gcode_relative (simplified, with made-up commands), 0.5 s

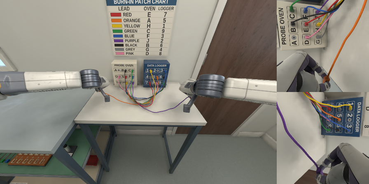R 556 -290 93, 36 -61 -71, 85 52 0, 0, tips 15 35 124, 16 58 126, 7 44 65, -10 41 58, -21 40 52. L 629 249 82, 37 61 -70, -85 52 1, 1, tips 15 -35 124, 16 -57 126, 7 -44 64, -10 -41 58, -21 -41 52. Base. Head 0 34. Camera 137 0 400, 83 0 -56, 0 -100 0

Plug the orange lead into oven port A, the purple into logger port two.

T1 G91 G1 X56.0 Y49.1 Z49.4 A0.1 B-0.4 C19.0 S0.0
T1 M100 (thumb) 1.0 7.4 -3.1
T1 M100 (index) 1.8 -8.1 -3.8
T1 M100 (middle) 0.0 1.1 -0.8
T1 M100 (ring) -0.6 1.5 -1.1
T1 M100 (little) -0.8 2.2 -1.9
T2 G91 G1 X23.9 Y-34.2 Z57.5 A0.0 B0.1 C-19.7 S0.0
T2 M100 (thumb) 0.9 -8.2 -3.9
T2 M100 (index) 1.7 8.7 -4.0
T2 M100 (middle) 0.0 -1.1 -0.9
T2 M100 (ring) -0.9 -0.7 -1.5
T2 M100 (little) -0.5 -1.2 -1.0
